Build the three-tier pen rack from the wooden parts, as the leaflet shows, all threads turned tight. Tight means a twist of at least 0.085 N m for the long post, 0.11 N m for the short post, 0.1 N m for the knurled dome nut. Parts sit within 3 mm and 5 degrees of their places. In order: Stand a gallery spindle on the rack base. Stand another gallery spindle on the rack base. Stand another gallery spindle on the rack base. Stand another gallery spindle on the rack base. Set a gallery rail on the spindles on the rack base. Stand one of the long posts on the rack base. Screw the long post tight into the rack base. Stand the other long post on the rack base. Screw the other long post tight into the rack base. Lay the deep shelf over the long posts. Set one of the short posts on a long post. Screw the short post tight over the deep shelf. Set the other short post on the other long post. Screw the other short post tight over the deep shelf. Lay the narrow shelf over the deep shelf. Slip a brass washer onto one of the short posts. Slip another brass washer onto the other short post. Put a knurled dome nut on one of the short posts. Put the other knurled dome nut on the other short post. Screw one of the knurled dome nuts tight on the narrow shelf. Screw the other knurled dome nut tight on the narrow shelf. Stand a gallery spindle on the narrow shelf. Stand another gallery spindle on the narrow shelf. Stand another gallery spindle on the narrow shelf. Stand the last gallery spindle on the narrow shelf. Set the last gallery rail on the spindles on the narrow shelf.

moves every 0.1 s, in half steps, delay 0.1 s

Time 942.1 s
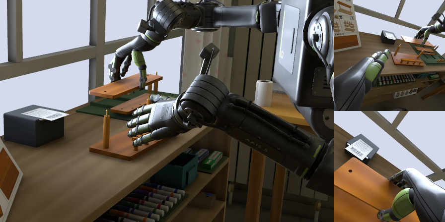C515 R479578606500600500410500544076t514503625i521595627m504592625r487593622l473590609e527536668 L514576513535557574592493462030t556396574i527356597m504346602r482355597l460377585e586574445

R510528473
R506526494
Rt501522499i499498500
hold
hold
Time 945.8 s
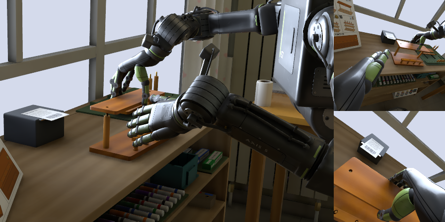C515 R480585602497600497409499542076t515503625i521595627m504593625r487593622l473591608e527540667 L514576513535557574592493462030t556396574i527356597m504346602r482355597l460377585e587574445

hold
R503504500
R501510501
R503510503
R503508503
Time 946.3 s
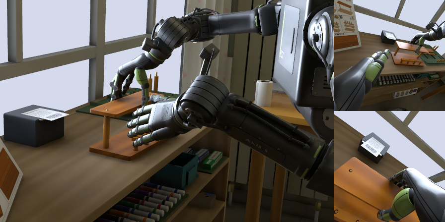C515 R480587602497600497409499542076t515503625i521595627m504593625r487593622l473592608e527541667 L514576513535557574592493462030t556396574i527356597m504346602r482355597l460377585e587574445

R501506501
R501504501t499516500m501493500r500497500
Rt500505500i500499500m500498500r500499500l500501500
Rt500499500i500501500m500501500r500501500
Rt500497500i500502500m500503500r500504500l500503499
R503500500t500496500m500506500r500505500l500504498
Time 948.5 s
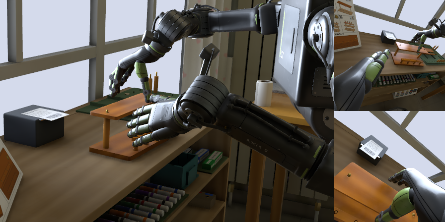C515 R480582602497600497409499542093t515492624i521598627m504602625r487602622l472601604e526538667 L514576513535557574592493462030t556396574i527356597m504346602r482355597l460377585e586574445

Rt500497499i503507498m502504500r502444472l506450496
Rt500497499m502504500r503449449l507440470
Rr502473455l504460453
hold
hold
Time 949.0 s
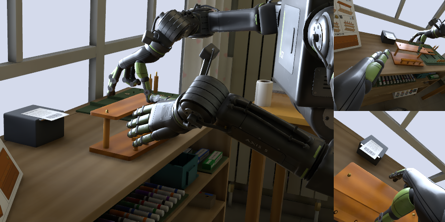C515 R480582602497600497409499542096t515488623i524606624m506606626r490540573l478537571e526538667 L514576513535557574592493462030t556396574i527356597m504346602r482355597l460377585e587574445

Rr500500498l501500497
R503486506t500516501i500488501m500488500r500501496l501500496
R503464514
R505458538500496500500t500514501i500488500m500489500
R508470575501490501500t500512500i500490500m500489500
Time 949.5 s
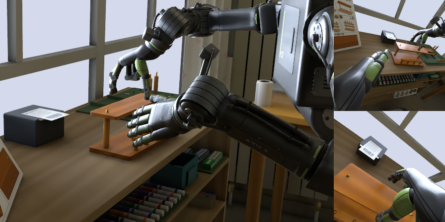C515 R480578604497600497409499542078t515502624i524594626m506596626r490540567l479539560e528536670 L514576513535557574592493462030t556396574i527356597m504346602r482355597l460377585e587574445

R508484578501490501500t500514500i500488500m500488500
R506492545500494500500t500513500i500488500m500488500
Rt500511500i500489500m500488500
Rt500509500i500488500m500488500
Rt500499500i500496500m500495500
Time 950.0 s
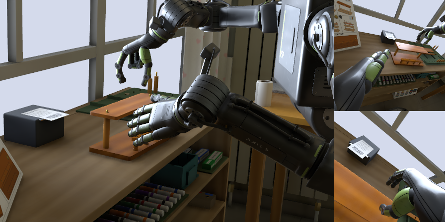C515 R481575616497600497407498536044t515519625i524577626m506579626r490540566l479539560e537534679 L514576513535557574592493462030t556396574i527356597m504346602r482355597l460377585e587574445

Rt500504499i500497499m500497499r500500499
Rt500503500i500496500m500495500
Rt500507499i500495500m500495499l500500499
R499498504t501513497i499492499m500493498r500500497l500500498
R493496507501498499500t500501500i500499500m500499500r500500501l500500501
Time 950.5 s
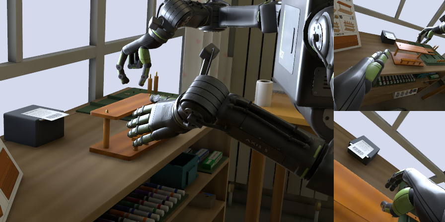C515 R481575616497600497407498537029t515525624i524569625m506570625r490540566l479539559e537534679 L514576513535557574592493462030t556396574i527356597m504346602r482355597l460377585e586574445

R486494514503498497500t500497501r500500501l500500501
R479490524504498496500e503502503
R472488534503496494500e507508504
R468488544504494493500e510508507
R465486553506494491500e510510507
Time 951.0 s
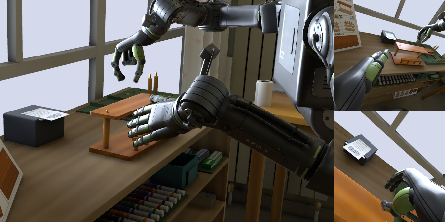C515 R475573622501600500406501534029t515525624i524569625m506569625r490540566l478539560e538535679 L514576513535557574592493462030t556396574i527356597m504346602r482355597l460377585e586574445

R462486564504492490500e511510508
R461484574503490489500e514514508
R464482585503490489500e514514508
R468484595501488490500e514510508
R473488605498486490500e520516511
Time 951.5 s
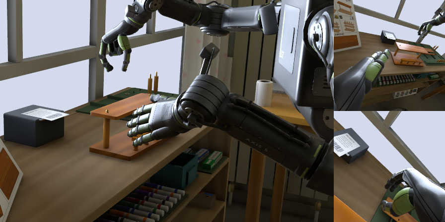C515 R465569642511599504404510526029t515525624i524569625m506569625r490540566l478539560e541538681 L514576513535557574592493462030t556396574i527356597m504346602r482355597l460377585e586574445

R480488615497484492500e518514510
R488492623496484493500e520512511
R497496626494482494500e520510511
R505500629494480497500e521514510
R515506630494480500500e521512510
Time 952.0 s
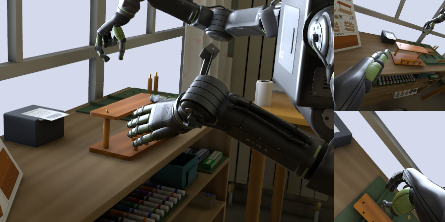C515 R461568677518598501402518509029t515525624i524569625m506569625r490540566l478539560e546542684 L514576513535557574592493462030t556396574i527356597m504346602r482355597l460377585e587574445

R525512628494480503500e523510511
R534516623494480506500e523508511
R542522617494482509500e523510511
R545524608494484511500e521508510
R549528599497484511500e523506508
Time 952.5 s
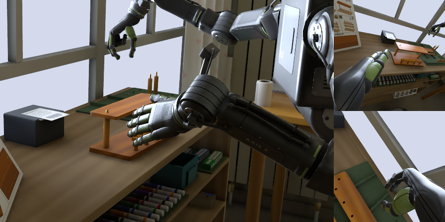C515 R468573707514599498401514493029t515525624i524569625m506569625r490540566l478539560e552544687 L514576513535557574592493462030t556396574i527356597m504346602r482355597l460377585e586574445

R550528589499486513500e520504508
R550528577499488513500e518504507
R549528567500488514500e518504507
R546528556502490513500e516504507
R541524546503492511500e514502506
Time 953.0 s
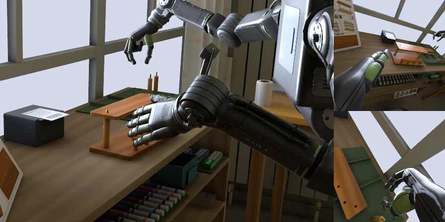C515 R481581729502600497402501481029t515525624i524569625m506569625r490540566l478539560e557545689 L514576513535557574592493462030t556396574i527356597m504346602r482355597l460377585e586574445

R534520536502494510500e510500504
R529516528503496508500e510502504
R520512520503498506500
R514506511501498504500
hold
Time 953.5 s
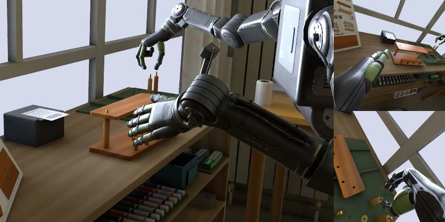C515 R488587738494600498403494477029t515525624i524569625m506569625r490540566l478539560e559545689 L514576513535557574592493462030t556396574i527356597m504346602r482355597l460377585e587574445

hold
hold
hold
hold
R500496494
hold
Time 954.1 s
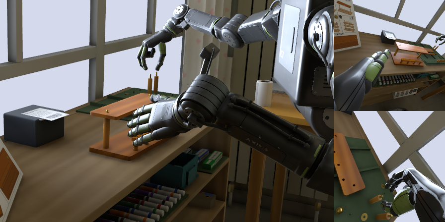C515 R488587738494600498403494476029t515525624i524569625m506569625r490540566l478539560e560545690 L514576513535557574592493462030t556396574i527356597m504346602r482355597l460377585e587574445

hold
hold
R501512499
R501528499
R503540497501500499500
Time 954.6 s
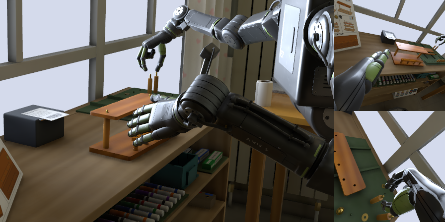C515 R488590738494600498403494476029t515525624i524569625m506569625r490540566l478539560e560547689 L514576513535557574592493462030t556396574i527356597m504346602r482355597l460377585e587574445

R501544499
R501536499
R501524499
R501512499
hold
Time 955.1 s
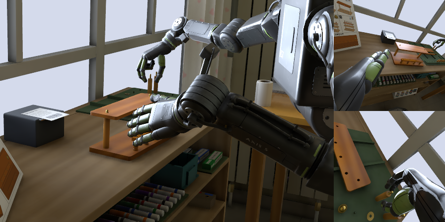C515 R488599738494600499403494476029t515525624i524569625m506569625r490540566l478539560e558549688 L514576513535557574592493462030t556396574i527356597m504346602r482355597l460377585e587574445

R501498499
Rt500505500i500495500m500495500
hold
Rt500505500i500495500m500495500
Rt500505500i500495500m500495500
Rt500504500i500495500m500495500
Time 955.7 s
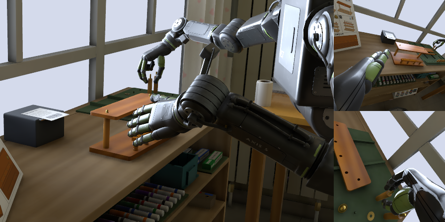C515 R488599738494600499403494476019t515530624i524564625m506564625r490540566l478539560e558549688 L514576513535557574592493462030t556396574i527356597m504346602r482355597l460377585e587574445

Rt500504500i500495500m500495500
Rt500505500i500494500m500495500
Ri500494500m500495500
Rt500501500i500499500m500499500
Rt500506498i499498499m500498499r500500499
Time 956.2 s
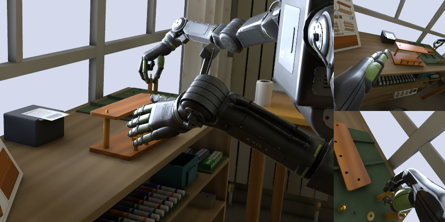C515 R488599738494600499403494476010t515533625i524557626m506558626r490540566l478539560e558549688 L514576513535557574592493462030t556396574i527356597m504346602r482355597l460377585e587574445

Rt501511497i499496498m500497498r500500497l501501498
Rt501513495i499494497m500495497
R501496499t501512496r500500497l501501497
R500488497t501512496i498492497m500494497r500500497
R500480497i498492498m500494498l501500498
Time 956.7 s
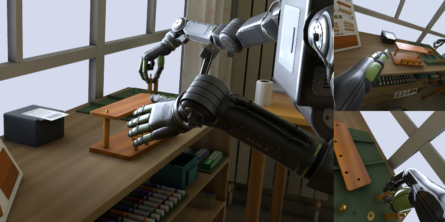C515 R488599738495600499403494476007t515535624i524558625m506558625r490540563l479540557e558549688 L514576513535557574592493462030t556396574i527356597m504346602r482355597l460377585e587574445

R501478499r500500497l500500498
R501476496
R498464482500498500500r500501497l500500498
R495452462500496500500
R492452434500494500500r500501497l500501498
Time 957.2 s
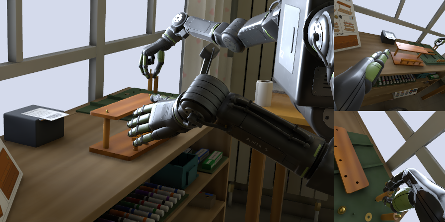C515 R488592735495600499403495475007t515535624i524557626m506557625r490540559l479540554e563550689 L514576514535557574592493462030t556396574i527356597m504346602r482355597l460377585e587574445

R489460408500492500500
R489468394497490500500
R488470393497488500500r500501499l500501498
R486472394499488501500
R486472394500490500500
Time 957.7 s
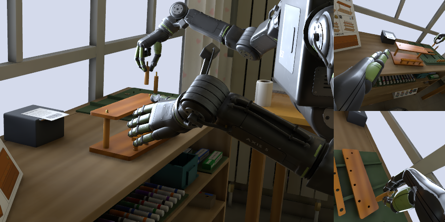C515 R485582708495600499406494466007t515535624i524557626m506557625r490542556l478542551e574556690 L514576513535557574592493462030t556396574i527356597m504346602r482355597l460377585e587574445

R486472394499490499500r500502499
R488472395497490500500e499504499
R486474397499490501500
R488476395499490501500
R486474394499490501500
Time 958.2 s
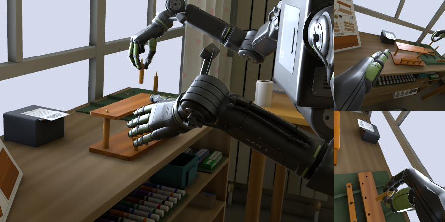C515 R481576683495600498409495459007t515535624i524557626m506557625r490543556l478542551e572558689 L514576513535557574592493462030t556396574i527356597m504346602r482355597l460377585e586574445

R486476394500490500500
R486478397500490500500
R486480397497490500500
R486480394497490500500
R486482394500490500500
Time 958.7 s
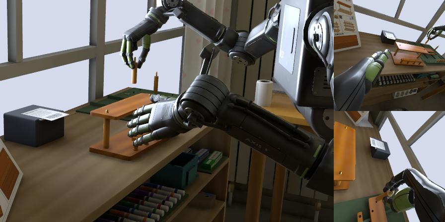C515 R477570651495600497414495450007t515535624i524557626m506557625r490543556l478542551e561560685 L514576513535557574592493462030t556396574i527356597m504346602r482355597l460377585e586574445

R488484395500490500500
R488484395499490501500
R486486394499490501500
R489488394500490500500
R489488394500490500500
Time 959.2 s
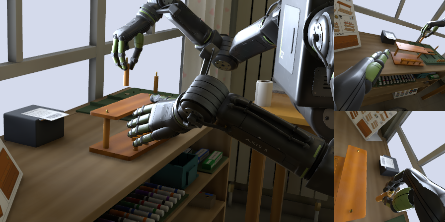C515 R474567626496600497418495443007t515535624i524557626m506557625r490543556l478542551e545563674 L514576513535557574592493462030t556396574i527356597m504346602r482355597l460377585e586574445

R488490393499490501500
R488492395499490501500
R488494395500490500500
R488494395500490500500
R489498397499490501500
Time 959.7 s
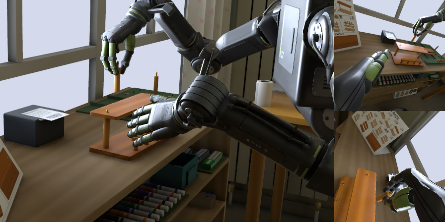C515 R470565597496600497424495435007t515535624i524557626m506557625r490543556l478542551e529563657 L514576513535557574592493462030t556396574i527356597m504346602r482355597l460377585e586574445

R492504408499492501500
R494512427499494501500
R497522458499496501500t502512496
R500528486
R503520500
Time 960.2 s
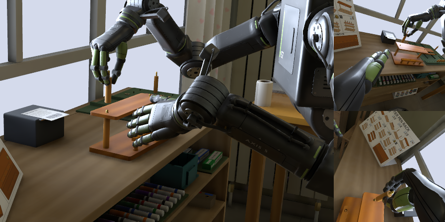C515 R468569578496600496428495431007t515535624i524557626m506557625r490543556l478542551e525565646 L514576513535557574592493462030t556396574i527356597m504346602r482355597l460377585e587574445

hold
hold
R501498501
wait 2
R501498504
R503498506
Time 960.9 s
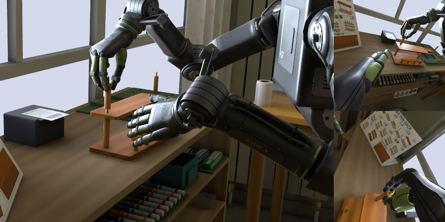C515 R468571578496600496428494431007t516535624i524557626m506557625r490543556l478542551e525566647 L514576513535557574592493462030t556396574i527356597m504346602r482355597l460377585e587574445

R503500506
hold
hold
hold
R501500504499500501500
R501502504
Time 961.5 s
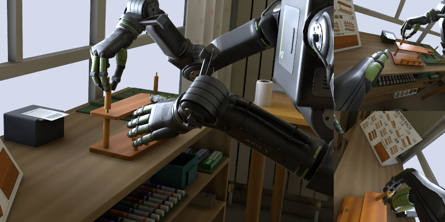C515 R468571578496600496428494431007t516535624i524557626m506557625r490543556l478542551e526566647 L514576513535557574592493462030t556396574i527356597m504346602r482355597l460377585e587574445

hold
R501500501
R501502501
R501504501
R501504501
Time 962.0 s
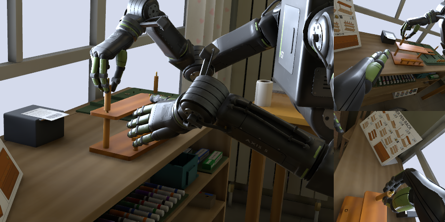C515 R467572578495600495428493431007t516535624i524558626m506557625r490543556l478542551e526567647 L514576513535557574592493462030t556396574i527356597m504346602r482355597l460377585e587574445

hold
hold
R504502501500546500500e501514482
R504502499500590500500
R503500497500610500500t502511497i498491497
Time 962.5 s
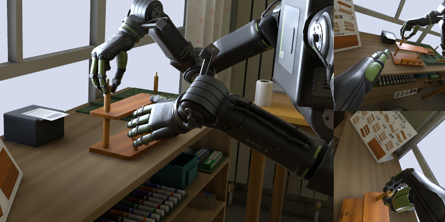C515 R468573578494600497410493457007t516535624i524558626m506557625r490543556l478542551e526569644 L514576513535557574592493462030t556396574i527356597m504346602r482355597l460377585e587574445

R503500497501608501500
R503500497501590501500
R503500497501568501500e473474462
R501500496500556500500e453418505
R501500496500554500500e442368527
